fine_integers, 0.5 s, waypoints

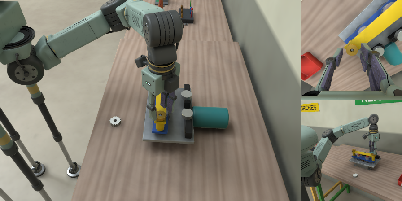R 695 -180 169, 0 0 -100, 67 74 0, 44. Base. Camera 708 -645 670, -6 70 -71, 100 7 -1
69464,-18035,16875,-11309,-29295,-14,4380,0,0,0

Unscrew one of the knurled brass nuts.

69484,-18038,15094,-11305,-29305,5,4382,1,15,1
